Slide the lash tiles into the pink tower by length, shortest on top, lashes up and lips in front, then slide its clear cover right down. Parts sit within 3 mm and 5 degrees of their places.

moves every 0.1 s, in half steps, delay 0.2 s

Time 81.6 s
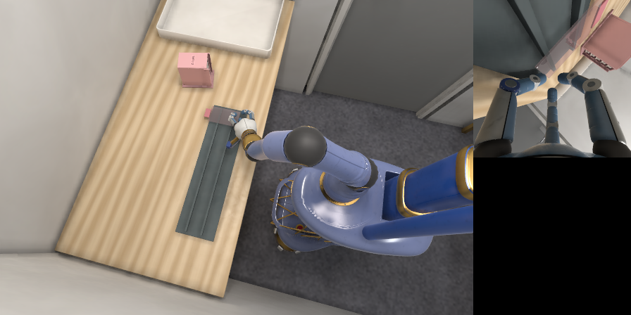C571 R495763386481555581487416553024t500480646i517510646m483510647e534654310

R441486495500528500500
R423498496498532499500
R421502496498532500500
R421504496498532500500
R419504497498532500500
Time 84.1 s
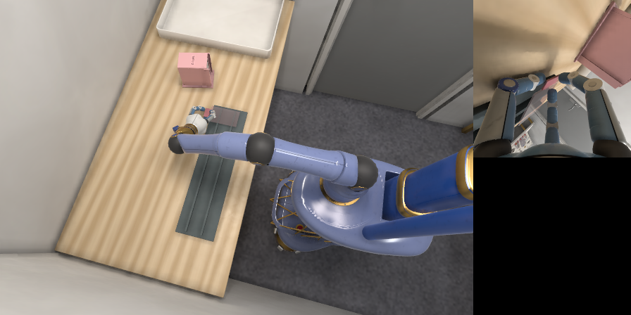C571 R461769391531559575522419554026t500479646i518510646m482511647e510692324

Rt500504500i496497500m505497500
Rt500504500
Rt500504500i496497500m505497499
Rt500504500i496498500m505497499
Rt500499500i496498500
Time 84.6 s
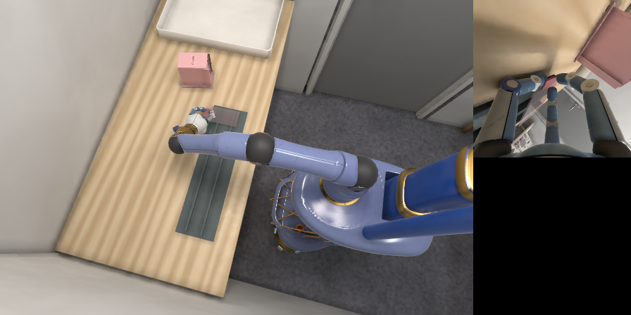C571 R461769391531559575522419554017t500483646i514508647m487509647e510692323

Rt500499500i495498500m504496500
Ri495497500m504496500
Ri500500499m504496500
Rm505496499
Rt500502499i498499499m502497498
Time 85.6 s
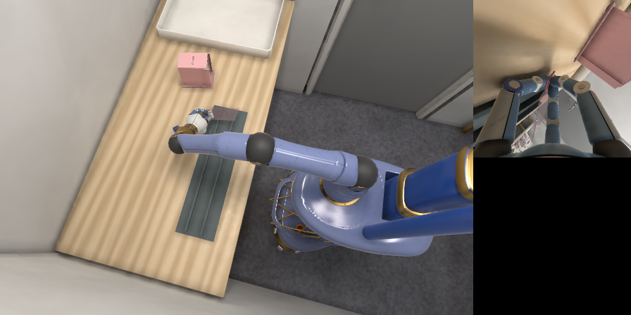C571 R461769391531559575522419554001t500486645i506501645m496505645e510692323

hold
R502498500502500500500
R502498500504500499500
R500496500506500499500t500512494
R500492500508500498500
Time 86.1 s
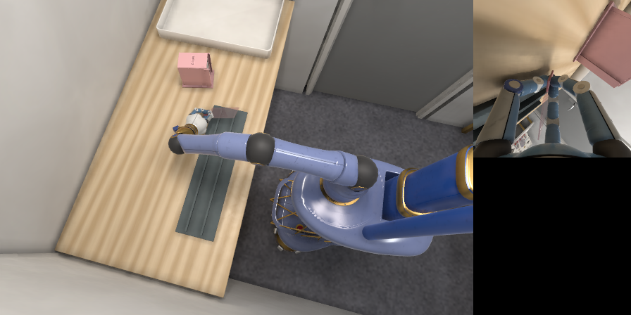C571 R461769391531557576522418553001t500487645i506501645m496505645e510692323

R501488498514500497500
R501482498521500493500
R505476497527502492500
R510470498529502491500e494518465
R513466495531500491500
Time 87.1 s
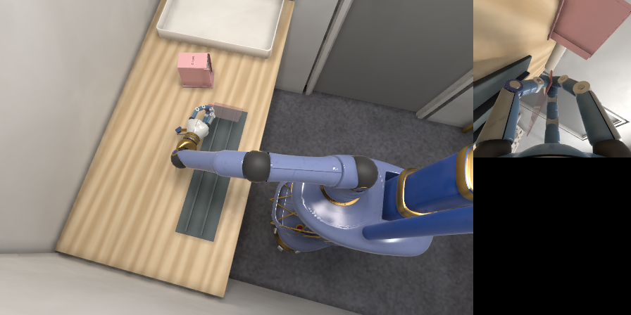C571 R465757390535524590513403521000t500487645i505501645m495503645e508697312

R500472502500500502500
R502446508502502508500
R504448516505502519500
R503462522505502530500
R504466524506504534500
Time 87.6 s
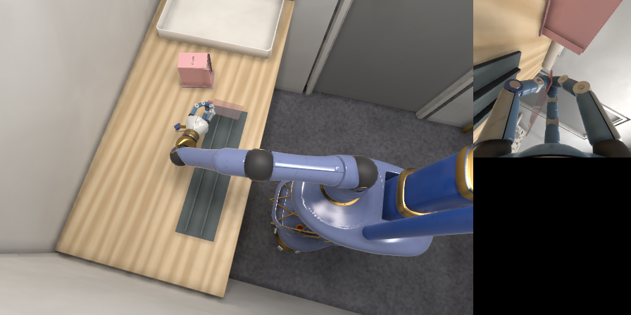C571 R465749392534525591521404519000t500487645i505501645m495503645e510690312

R504466526508504535500
R504466526508504535500
R504466526506504535500
R504466526506502534500
R504466526508502533500e513474495
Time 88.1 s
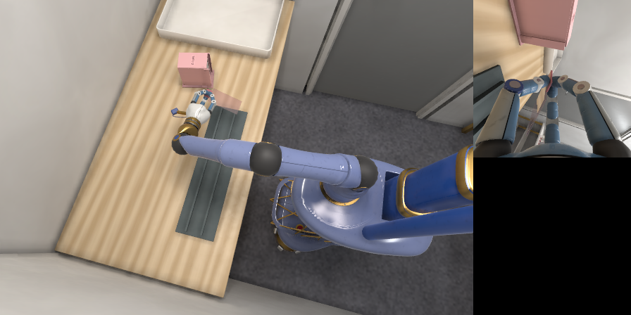C571 R465740399529530591552415511000t500487645i505501645m495503645e513681313

R504468524508504535500
R502468524508504535500
R504466526508504533500
R504466526506502534500
R504466526506502535500
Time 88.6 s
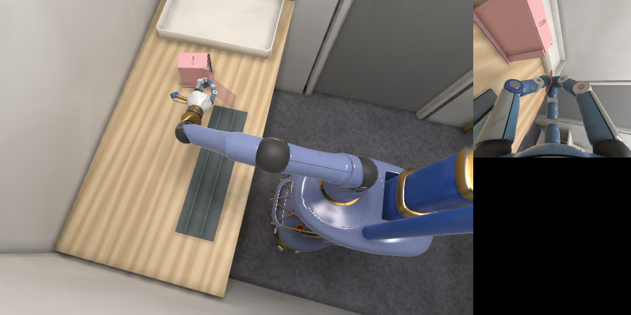C571 R466731406522531593576436503000t500487645i505501645m495503645e517675313

R504468526508504535500
R504468524508504533500
R504468524508502533500
R504468526508502535500
R502468526508504535500e507490496
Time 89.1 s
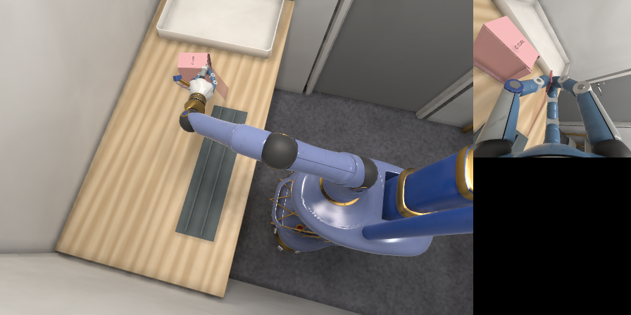C571 R467722413514530594593464497000t500487645i505501645m495503645e521669314

R504466526508504533500e507490496
R504466524508502533500e508488498
R504468526506502535500e508490500
R504470526506504535500
R504468526508504535500
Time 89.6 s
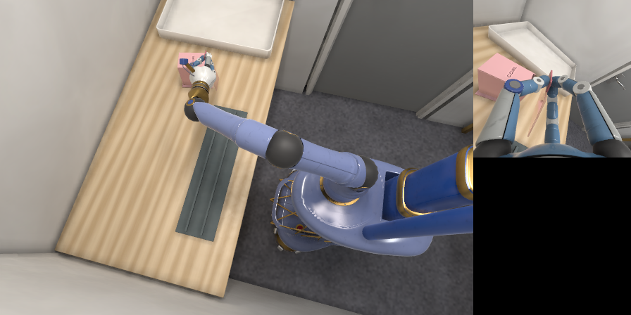C571 R467713420508527596600497493000t500487645i505501645m495503645e523666314

R504466526508504535500
R502468526508502535500
R503468528508502533500
R498476542506502527500
R493486557505502519500
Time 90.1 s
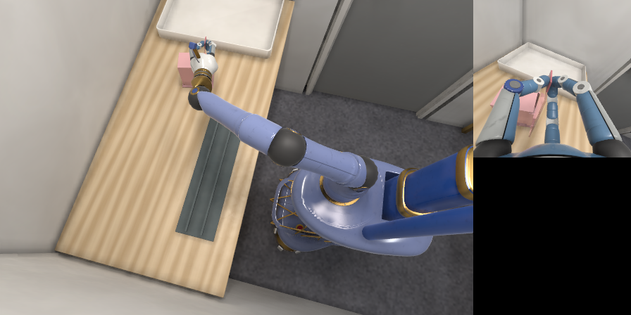C571 R468704428503522598595530490000t500487645i505501645m495504645e524665315

R490498560502502510500
R489502550
R494502528
hold
R500498500
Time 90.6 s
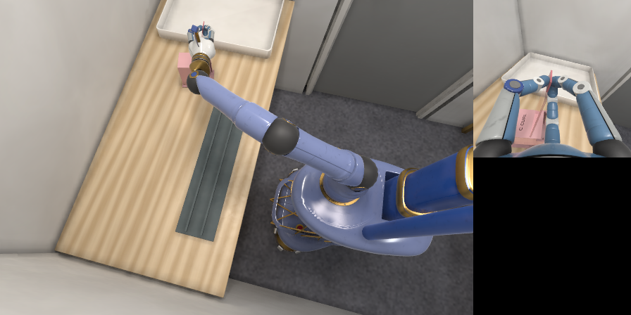C571 R465703441503520598592539489000t500487645i505501645m495504645e521670325

hold
hold
R502500500496496493500
R502500500492494483500
R502500501489494478500
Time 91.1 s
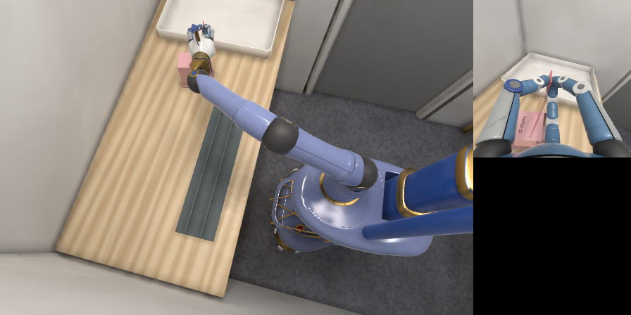C571 R465703441502521598593537490000t500487645i505501645m495504645e522670325

R502500501488494476500
R502500501489494478500
R502500500492496483500
R500500500496498491500
hold
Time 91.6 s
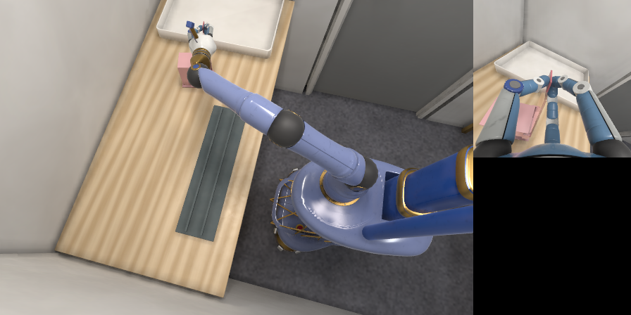C571 R466704441502530595598517493000t500487645i505501645m495504645e525667329

hold
hold
R500508500499498502500
R500516498499498504500
R498522499
R496524499502500501500
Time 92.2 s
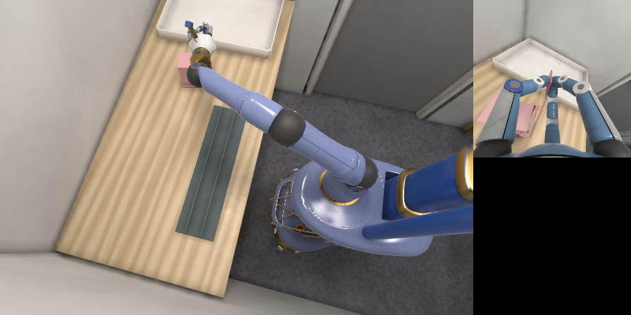C571 R466705441501531595598516493000t500487645i505501645m495504645e525667329

R496518501505500503500e485514489
R496512501505500505500e485514487
R496508499511500504500
R500506500518500500500
R499504496522500499500
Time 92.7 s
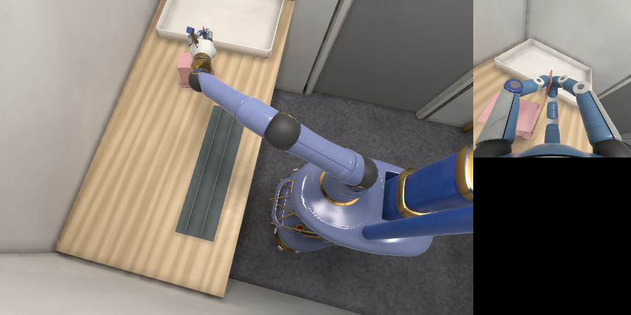C571 R465710441500527596598520494000t500487645i505501645m495504645e521671326

R500504490522502499500
R500504484522502499500
R501506479522504499500
R501508477520504499500
R501514479516502500500
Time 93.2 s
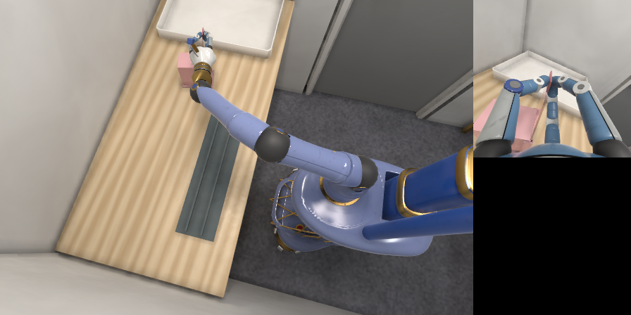C571 R465710439501507600598520497000t500487645i505501645m495504645e515679318

R500520484512502499500
R500524490508502498500
R499516496
hold
R502500500
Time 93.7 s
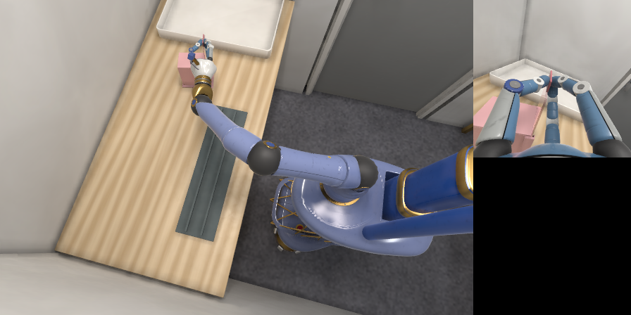C571 R465715434503496600598519498000t500487645i505501645m495504645e511686314

hold
R500504500
R498522500498500500500
R499544502
R499558502494500501500e488530503
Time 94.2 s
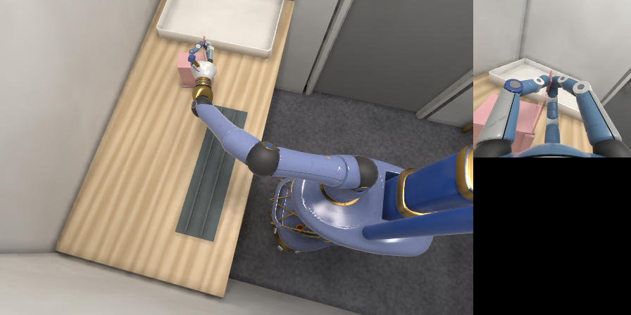C571 R465717434503496600598519498000t500487645i505501645m495504645e511686314

R498562500490500500500
R498564499490500500500
R496560501490500500500
R496546501492500500500
R498532500494498499500
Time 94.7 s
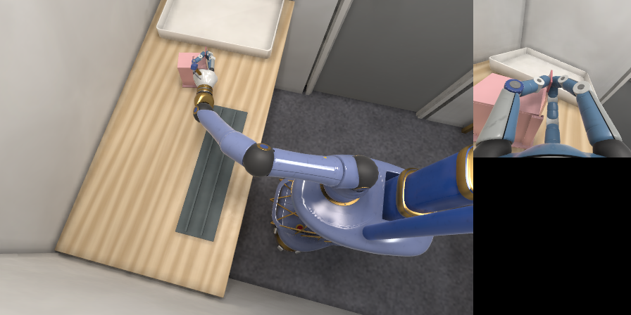C571 R465734435503503600598520496000t500488645i505501645m495504645e509693316

R498526499
R496522501496500501500t500508496i487494492m513491491
R496512501t500503499i495498498m505497498
Rt500499500i501500500m499500500
Rt500499500i501500500
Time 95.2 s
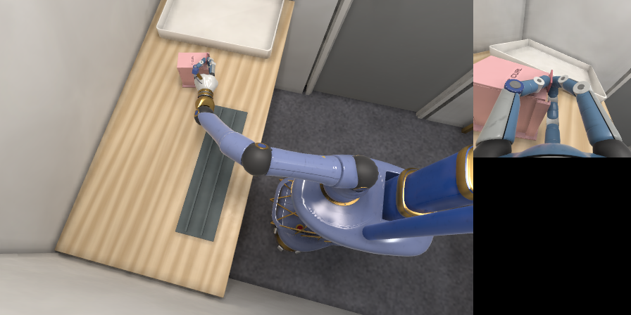C571 R465740434503507600598520495001t500488645i506502645m495505646e508695317

Rt500498500i501500499m498500499
R498500500t500497500i502500499m498500499
Rt500494501i506503500m494502500
Ri510505501m490503500
Ri511506501m488503501
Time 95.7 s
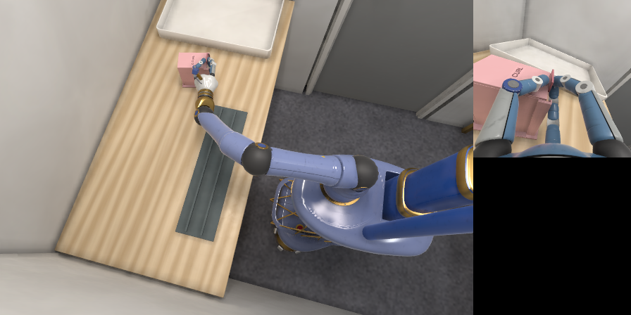C571 R465741434503507600598520496009t500484645i509505645m492508646e508695317

Rt500500501i506504501m489502501
Ri501501501m492500501
hold
hold
Ri499500500m499498500
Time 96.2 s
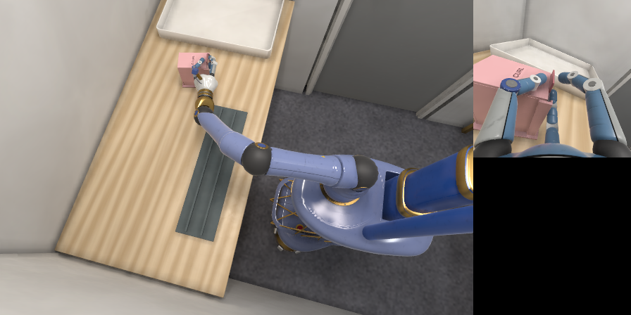C571 R464740434503507600598520496024t500482647i517509647m480511647e508695317

Rt500499500m500498500
R500498498t500497500i501501500m499499500
R501486485m499499500
R499472471498500500500t500497500i503502500m498500500
R501466463492500500500t500498500
R505466462484500500500
R507462461476500502500
R510460463469500501500m502500500
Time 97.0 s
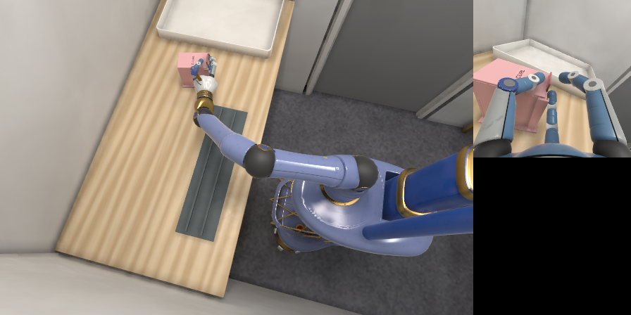C571 R465735428503511599598520495031t500478647i519511647m478512647e512685312

R510462465467500502500
R510462465469500501500m502500500
R507468470473500500500
R505474478480500501500
R504486489488502501500
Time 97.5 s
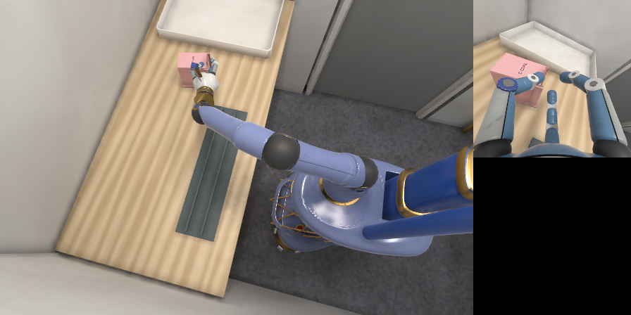C571 R467725418502537593598519491030t500477647i520511647m479512647e525664314

hold
hold
hold
hold
hold
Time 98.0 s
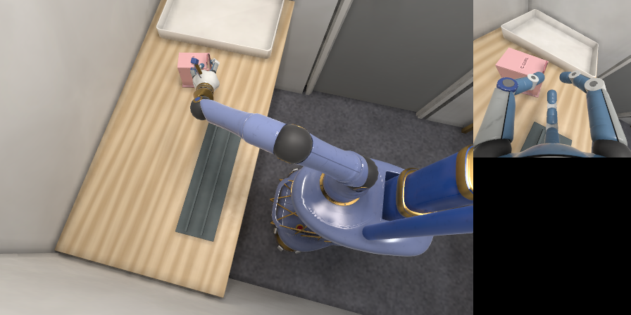C571 R467723415502544590598518489030t500477647i520511647m480511647e527661315

R500500502
R502500501
hold
R500500500
hold
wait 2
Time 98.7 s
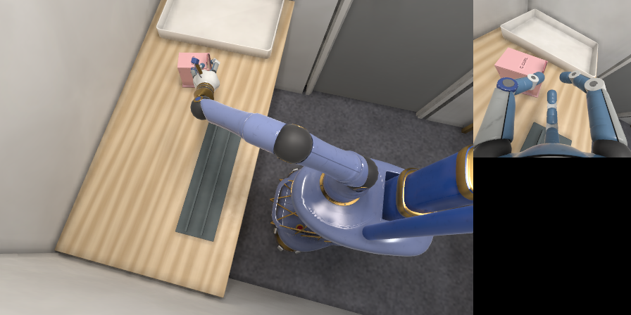C571 R468723416502544590598518489030t500477647i520511647m480511647e527661316

hold
hold
hold
hold
hold
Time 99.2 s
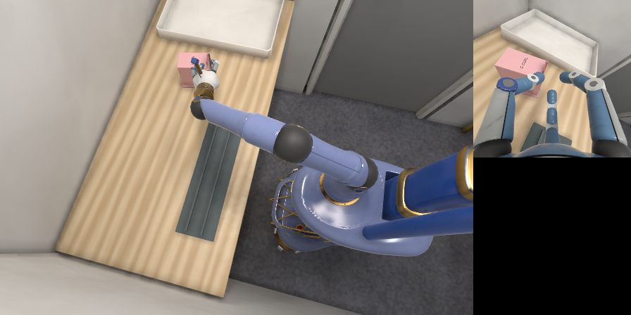C571 R468723416502544590598518489030t500477647i520511647m480511647e527661316

done
